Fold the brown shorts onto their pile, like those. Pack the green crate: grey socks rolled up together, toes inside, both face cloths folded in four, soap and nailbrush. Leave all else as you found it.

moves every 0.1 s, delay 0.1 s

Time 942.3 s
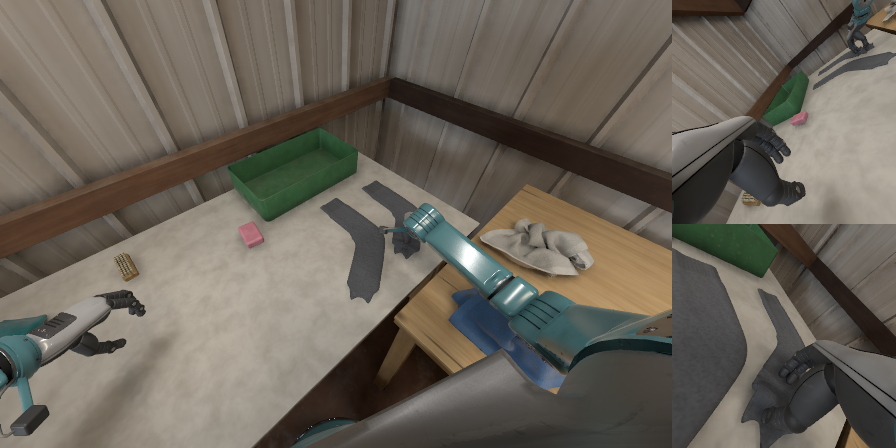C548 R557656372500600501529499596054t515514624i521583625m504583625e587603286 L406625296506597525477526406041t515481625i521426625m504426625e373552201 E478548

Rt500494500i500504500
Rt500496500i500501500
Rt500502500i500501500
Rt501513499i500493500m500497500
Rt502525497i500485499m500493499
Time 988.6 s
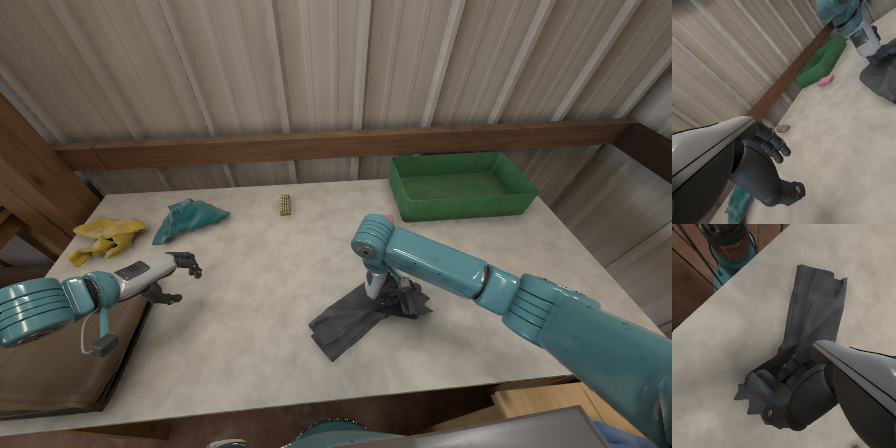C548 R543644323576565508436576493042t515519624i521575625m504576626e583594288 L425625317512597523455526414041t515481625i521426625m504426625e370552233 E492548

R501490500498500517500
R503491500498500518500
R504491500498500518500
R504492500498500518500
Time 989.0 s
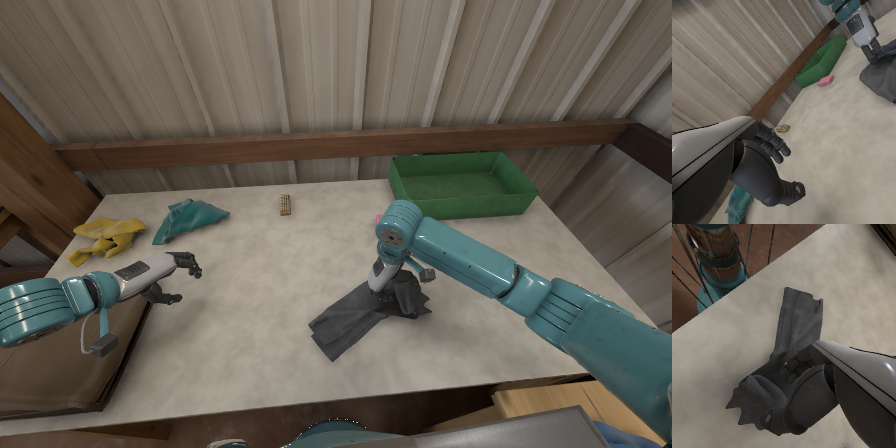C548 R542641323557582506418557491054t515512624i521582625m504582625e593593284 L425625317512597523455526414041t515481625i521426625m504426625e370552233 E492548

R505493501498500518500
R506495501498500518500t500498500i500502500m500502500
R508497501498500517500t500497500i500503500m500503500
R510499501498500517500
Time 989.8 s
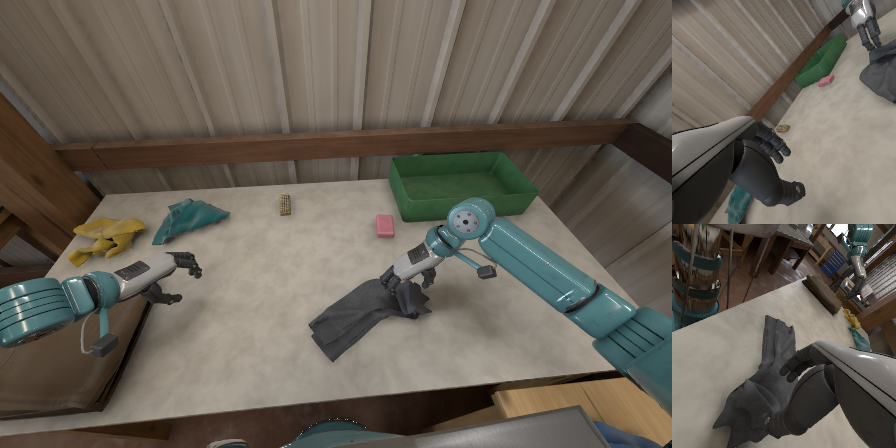C548 R547639324508600500401508489060t515509624i521584625m504584625e609592271 L425625317512597523455526414041t515481625i521426625m504426625e370552233 E492548

R512503501499500516500
R511502501499500514500
R507502501499500510500
R504501501499500506500
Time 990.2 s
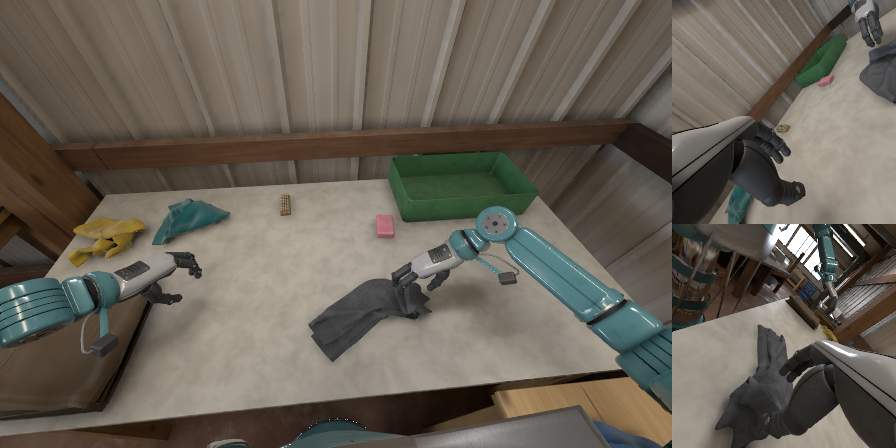C548 R551640324486599498402486489060t515509624i521584625m504584625e611592267 L425625317512597523455526414041t515481625i521426625m504426625e370552233 E492548

hold
hold
hold
R501501500500500501500
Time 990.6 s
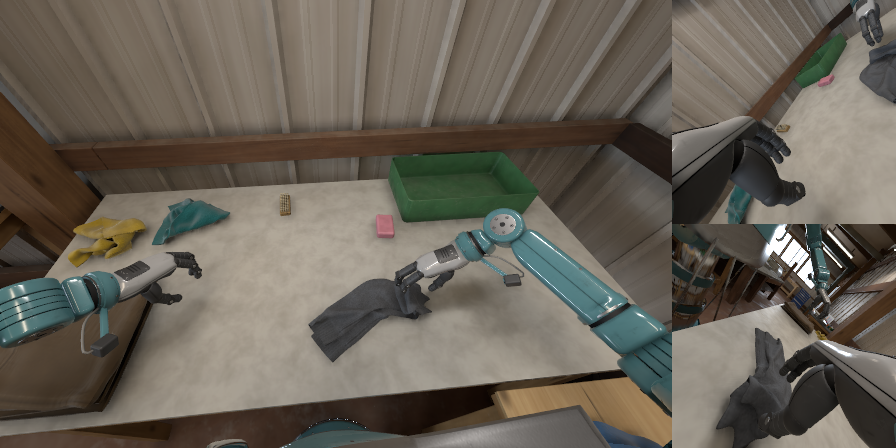C548 R552640324483598497402482490060t515509624i521584625m504584625e611592267 L425625317512597523455526414041t515481625i521426625m504426625e370552233 E492548

R503502500500500502500
R507503501500501504500
R509503501500501506500
R511505502499501507500
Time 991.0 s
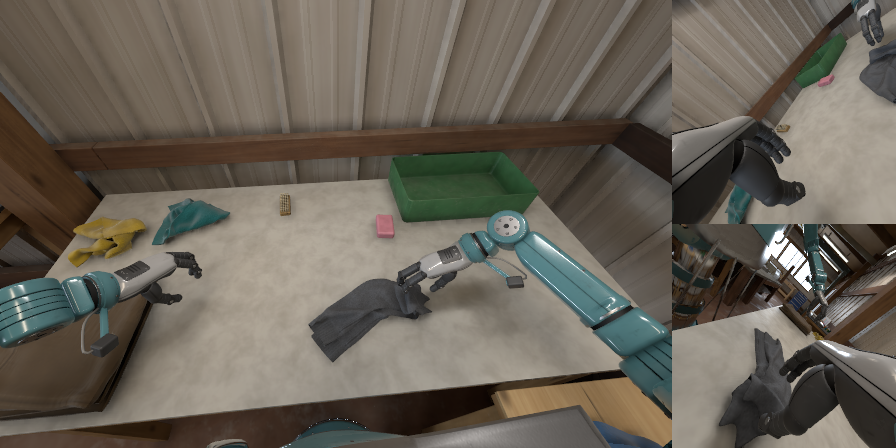C548 R554641324477597498403477490060t515509624i521584625m504584625e611593265 L425625317512597523455526414041t515481625i521426625m504426625e370552233 E492548

R513506502499501508500
R513506502499501508500
R513505502500501509500
R513505502500500509500
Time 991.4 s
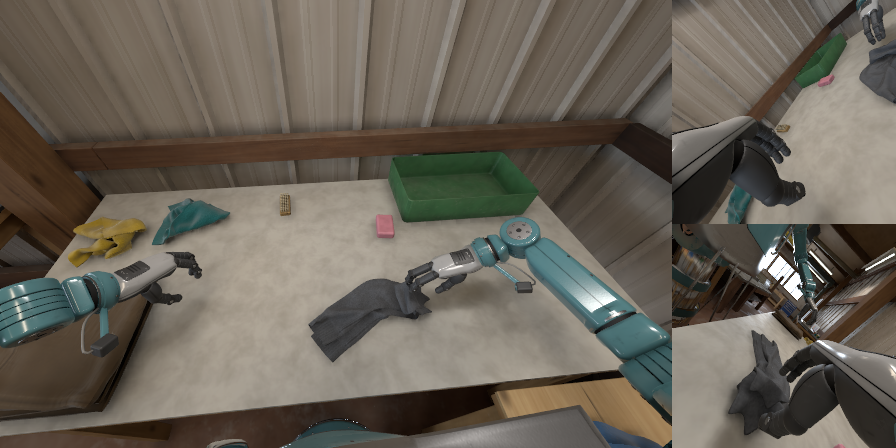C548 R558643325467594497406467492060t515509624i521584625m504584625e611594265 L425625317512597523455526414041t515481625i521426625m504426625e370552233 E492548

R513506502499501509500
R513507503499501508500
R512507502499501508500
R508509502500501508500
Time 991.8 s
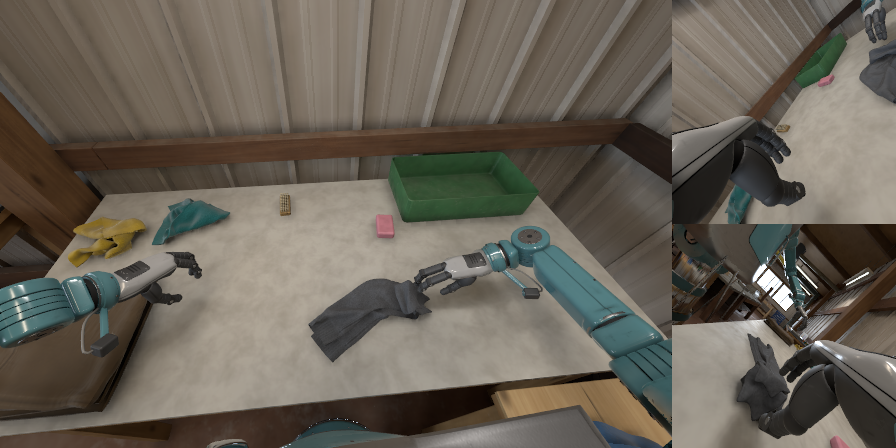C548 R564646326453588496412453494060t515509624i521584625m504584625e608595266 L425625317512597523455526414041t515481625i521426625m504426625e370552233 E492548

R503512501500500508500
R498513500500500507500
R495512499499500505500
R492509499499500503500
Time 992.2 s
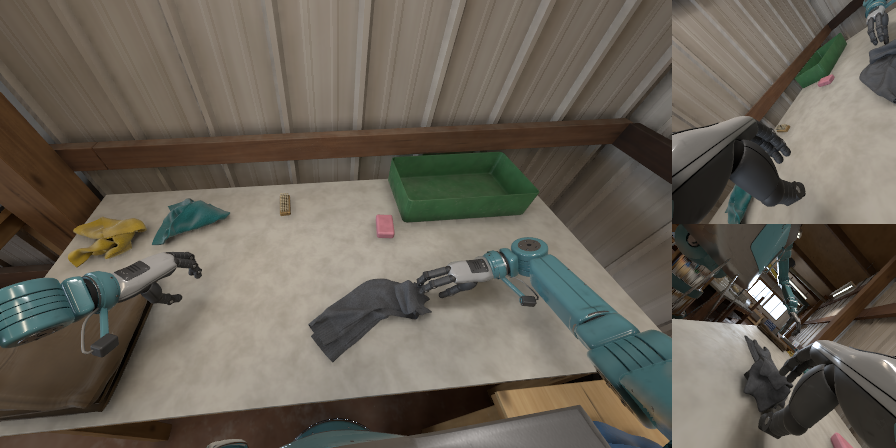C548 R564650326444583496417444494060t515509624i521584625m504584625e603597269 L425625317512597523455526414041t515481625i521426625m504426625e370552233 E492548

R490506500500500502500
R488503500
R487502500
R486502499
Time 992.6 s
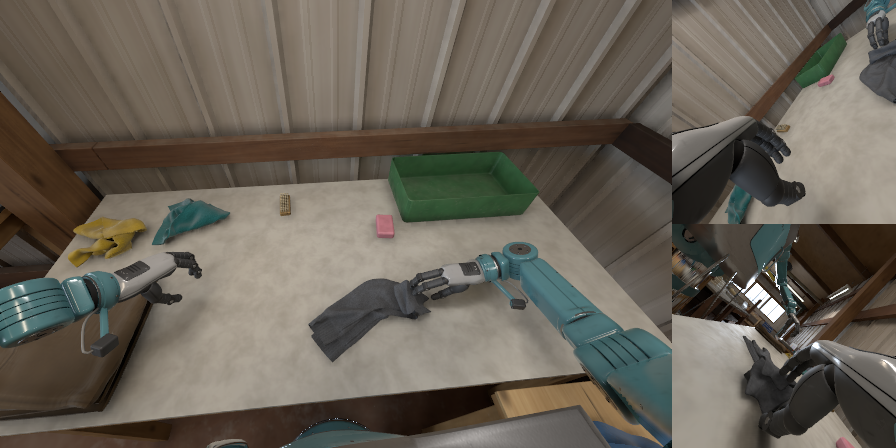C548 R559652326443582496418443494059t515510624i521584625m504584625e601599270 L425625317512597523455526414041t515481625i521426625m504426625e370552233 E492548

R487501499
R488501499
R489501499t499498500
R492501499
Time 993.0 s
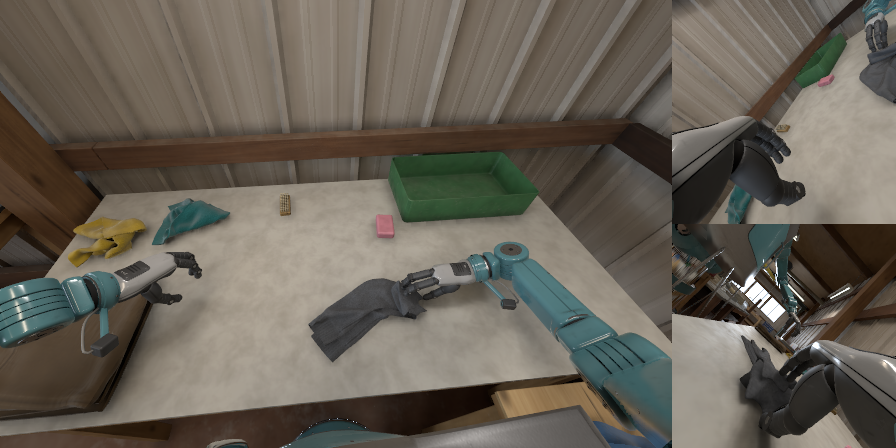C548 R554652326443582496418443494059t515510624i521584625m504584625e600600268 L425625317512597523455526414041t515481625i521426625m504426625e370552233 E492548

R495501500
Rt500498500
hold
Rt500497500
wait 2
R500501499
R502501499
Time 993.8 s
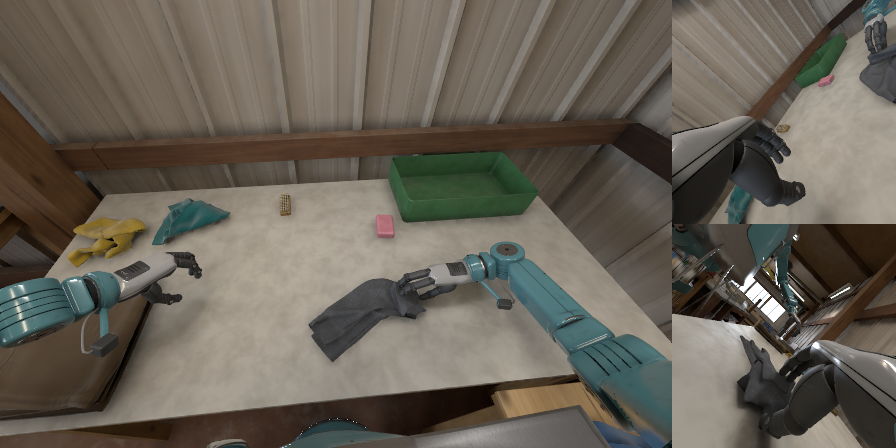C548 R553651326443582496418443494060t515510624i521584625m504584625e600600268 L425625317512597523455526414041t515481625i521426625m504426625e370552233 E492548

R505500499t500497501
R508500499
R509500497
R509500495t500497500
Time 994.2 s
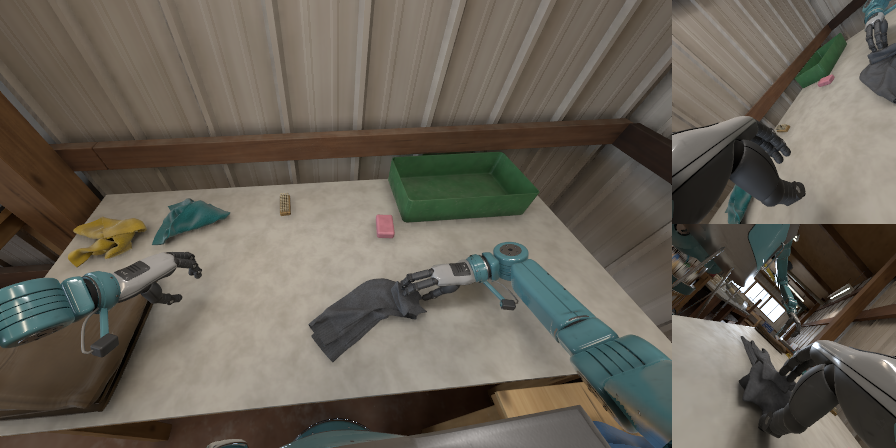C548 R555651325443582496418443494060t515509625i521584625m504584625e601600268 L425625317512597523455526414041t515481625i521426625m504426625e370552233 E492548

R508500493
R506501492
R504501491499500501500t500498499e508499492
R502502490e507499491
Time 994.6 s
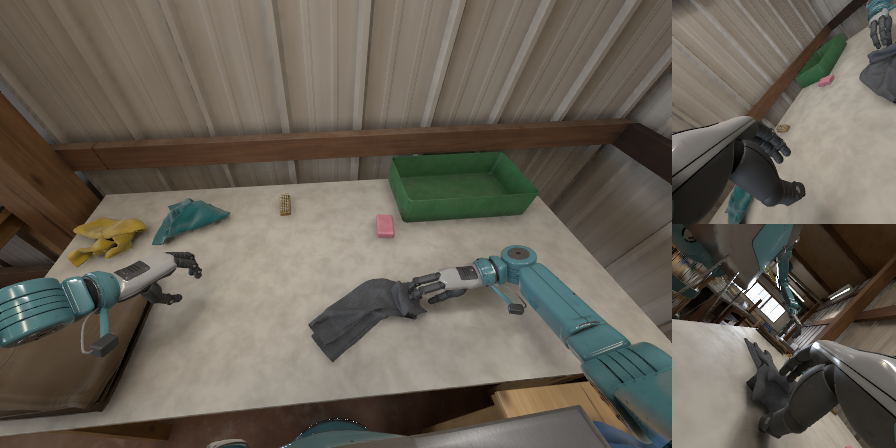C548 R558651322443582496418443494060t514509625i521584625m504584625e603599265 L425624317512597523455526414041t515481625i521426625m504426625e370552233 E492548

R499502490t501498499
R496502490500500500500
R493502493
R490502496t502497500
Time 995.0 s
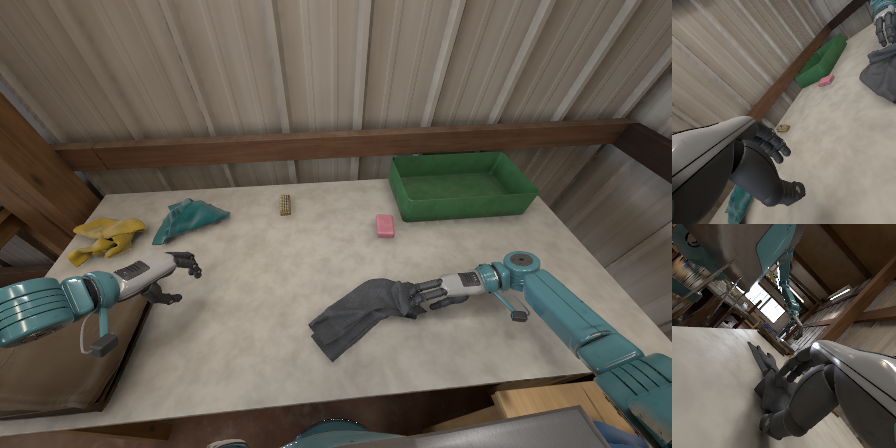C548 R557651319443582496418443494060t514509624i521584625m504584625e605600261 L425624317512597523455526414041t515481625i521426625m504426625e370552233 E492548

R488502498
R488501498
R489500499t501498501
R489498500
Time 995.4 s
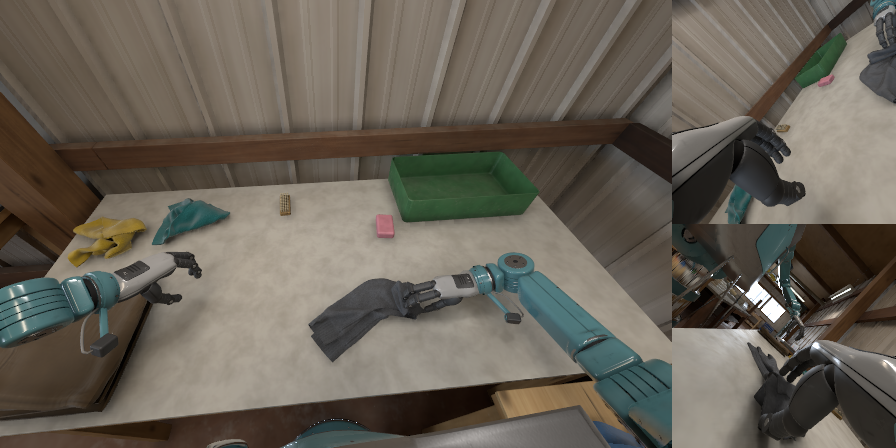C548 R553651318443582496418443494061t516508624i521584625m504584625e604601260 L425624317512597523455526414041t515481625i521426625m504426625e370552233 E492548

R491495501
R493492502
R494491503t499502500
R494492504
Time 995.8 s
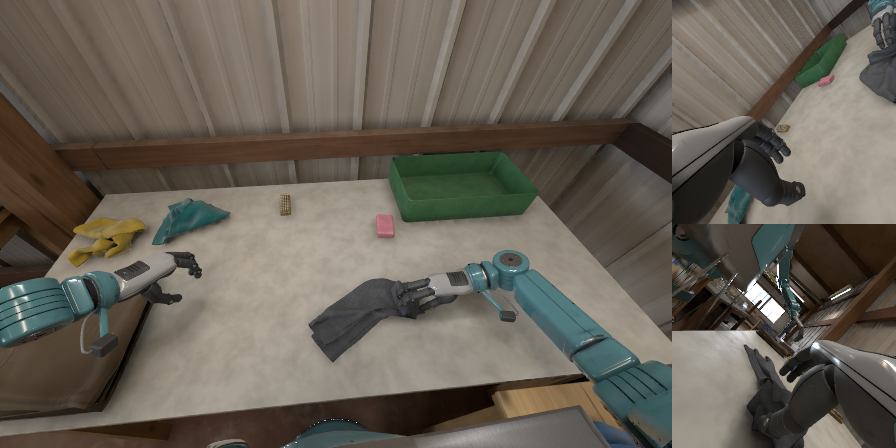C548 R549648319443582496418443494062t516507625i521584625m504584625e604601260 L425624317512597523455526414041t515481625i521426625m504426625e370552233 E492548

R494493504
R494494503
R496496502
R498497501
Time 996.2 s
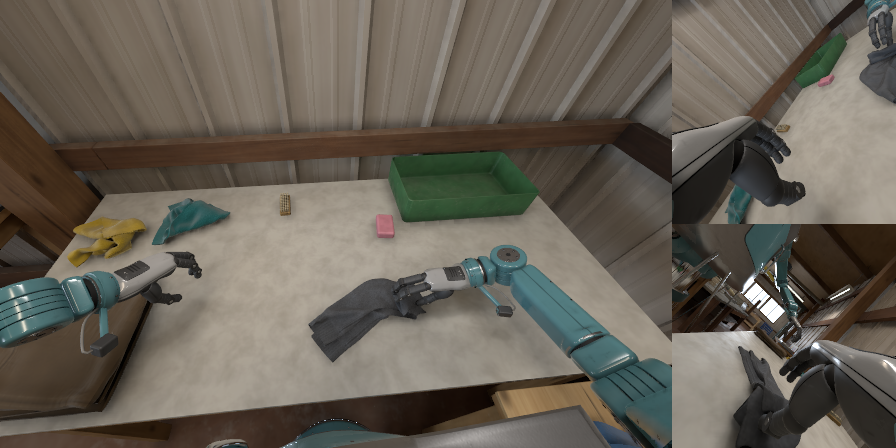C548 R547646320443582496418443494061t515509625i521584625m504584625e604601261 L425624317512597523455526414041t515481625i521426625m504426625e370552233 E492548

R499499501
hold
hold
hold
R500500500500500499500t500502500i500497500m500497500
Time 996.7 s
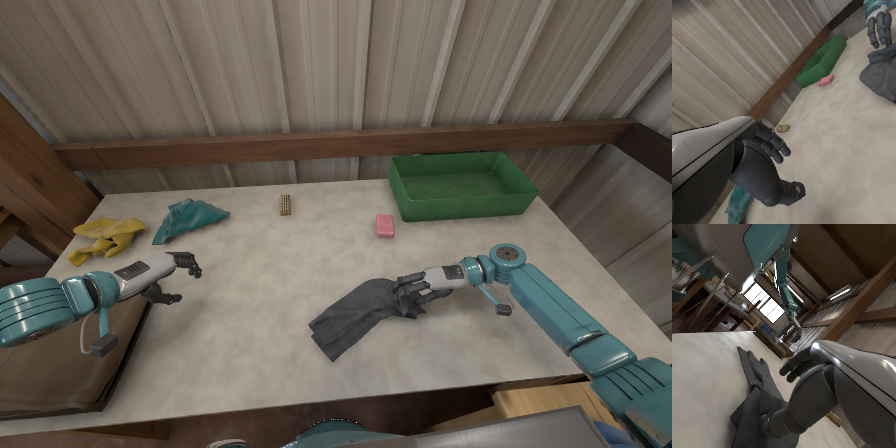C548 R547646320443582496418442494061t515509625i521584625m504584625e604601261 L425624317512597523455526414041t515481625i521426625m504426625e370552233 E492548

R499501500500500497500t500504500i500496500m500496500
R499502501501500494500t500504500
R499502502501500491500t500508500i500495500m500497500
R499502503501500489500t500501500i500499500m500499500
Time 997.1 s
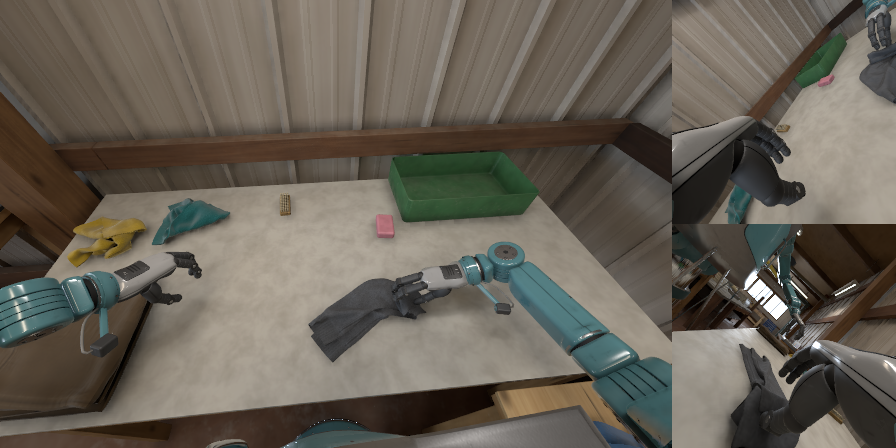C548 R547647321449586496414449494052t515513625i521580625m504580625e605600261 L425624317512597523455526414041t515481625i521426625m504426625e370552233 E492548

R498503504501500487500
R498504504501500487500t500498500
R498504504501500487500
R498504503501500486500
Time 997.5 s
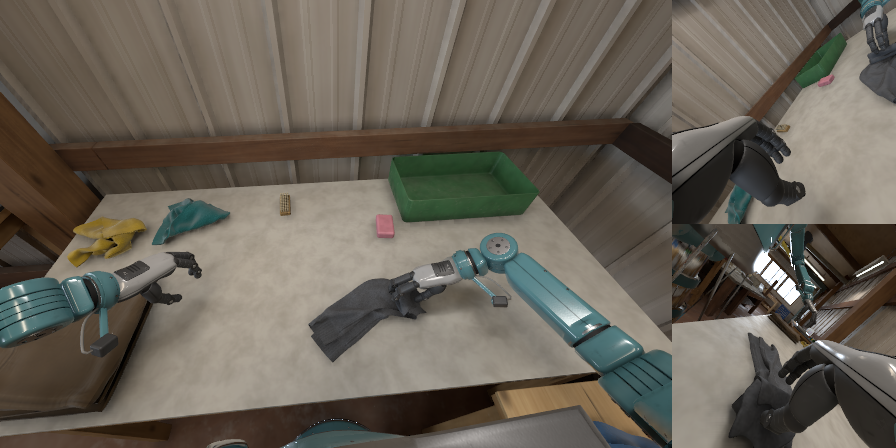C548 R547648322466594498406466493052t515513625i521580625m504580625e606598263 L425624317512597523455526414041t515481625i521426625m504426625e370552233 E492548

R497504503501500487500
R498504503501500488500
R498503503501500490500
R499502502501500493500
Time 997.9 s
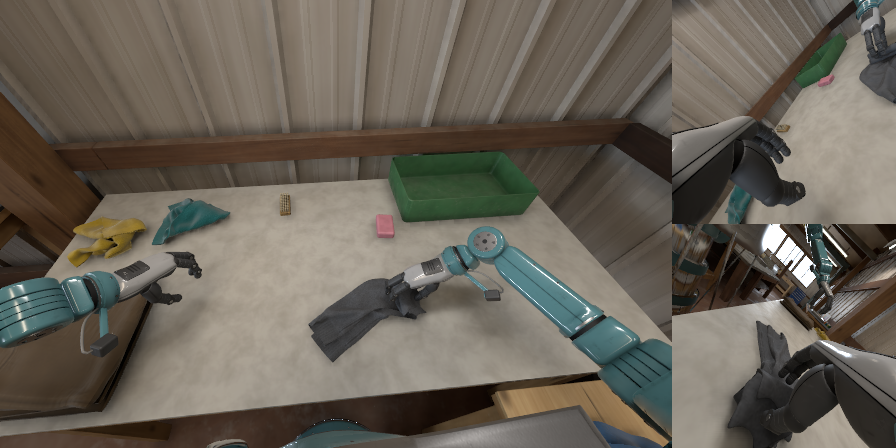C548 R546650324484599499402483493052t515513625i521580625m504580625e606597266 L425624317512597523455526414041t515481625i521426625m504426625e370552233 E492548

R499501501500500495500
hold
hold
hold
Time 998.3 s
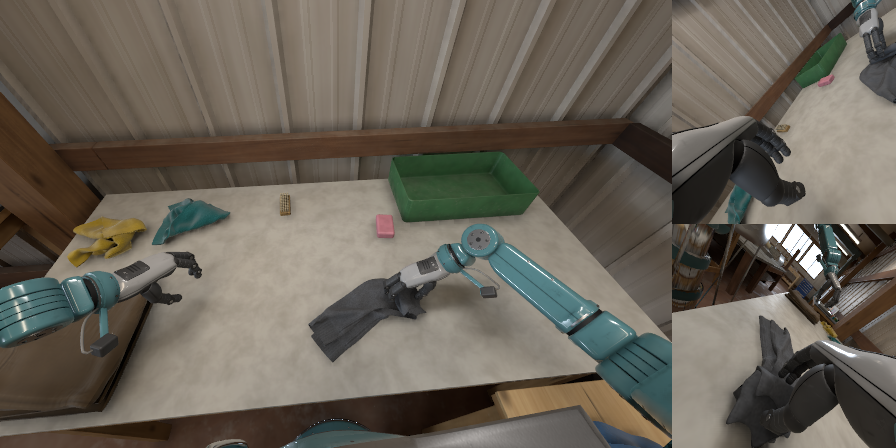C548 R546650324488599499401488493052t515513625i521580625m504580625e606596267 L425624317512597523455526414041t515481625i521426625m504426625e370552233 E492548

R501501500t500503500i500498500m500499500
R501502500501500499500t500511498i500493499m500496499
R502501500t500505500i500496500m500495500
R502501500500500499500t500509499i500494500m500496500
R502500501500500499500t500499500i500499500m500499500
